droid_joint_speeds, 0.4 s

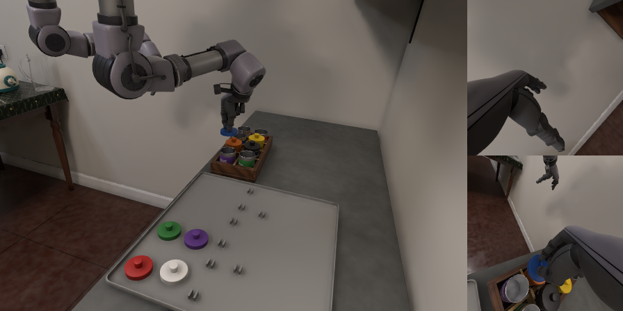R joints -7 -3 104 30 -80 -64, 374 -158 139, 0 0 -100, 46 89 0, 8, tips 15 34 123, 21 56 125, 5 57 124, -12 41 57, -27 39 52. L joints -5 12 95 152 55 -158, 454 349 131, 1 46 -89, -96 -25 -14, 96, tips 15 12 123, 26 -105 124, 5 -106 125, -16 -106 122, -40 -102 103. Torso joints 702. Base. Camera -246 -785 503, 64 61 -47, 71 -70 5

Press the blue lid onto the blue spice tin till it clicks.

[0.58, -0.10, -0.63, -0.03, -0.09, -0.22, 1.00, 0.000, 0.000, 0.000, 0.000, 0.000, 0.000, 0.000, 0.000, 0.000, -0.001, 0.004, -0.003, 0.000, 0.002, -0.003, 0.00, 0.00, 0.00, 0.00, 0.00, 0.00, 0.00, 0.000, 0.000, 0.000, 0.000, 0.000, 0.000, 0.000, 0.000, 0.000, 0.000, 0.000, 0.000, 0.000, 0.000, 0.000, 0.000, 0.000, 0.000, 0.000]
